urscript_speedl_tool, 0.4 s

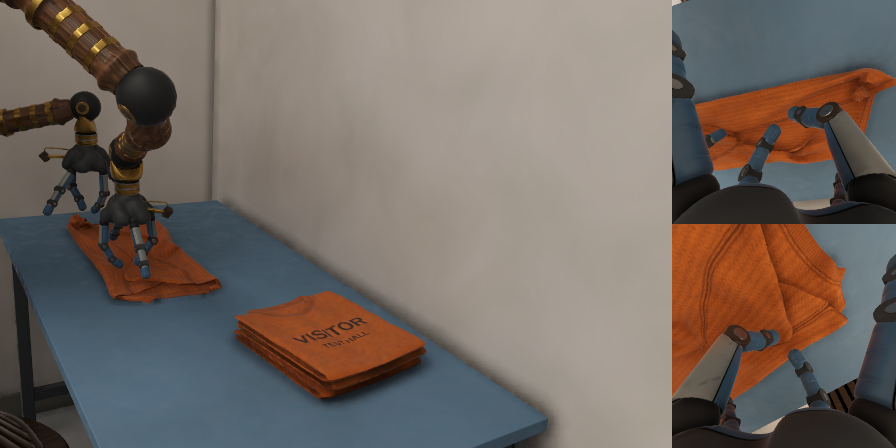R -485 624 1577, 0 100 0, -85 0 -53, 25, tips 0 -22 179, 146 0 157, 0 22 179, -146 0 157. L -666 557 1805, 0 100 -1, -91 0 41, 22, tips 0 21 179, 146 0 157, 0 -20 179, -146 0 157. Base. Camera 1489, 2 30 96, 100 -7 0

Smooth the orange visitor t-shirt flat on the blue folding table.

speedl(in_tool([-0.011, -0.036, -0.032, 0.00, 0.00, 0.00]), a=5) # right
rq_move(222) # right
set_thumb([0.000, 0.000, 0.000]) # right
set_index([0.000, 0.000, 0.000]) # right
set_middle([0.000, 0.000, 0.000]) # right
set_ring([0.000, 0.000, 0.000]) # right
speedl(in_tool([-0.070, 0.029, 0.001, 0.00, -0.01, -0.44]), a=5) # left
rq_move(225) # left
set_thumb([0.000, 0.000, 0.000]) # left
set_index([0.000, 0.000, 0.000]) # left
set_middle([0.000, 0.000, 0.000]) # left
set_ring([0.000, 0.000, 0.000]) # left
set_base([0.000, 0.000, 0.000])
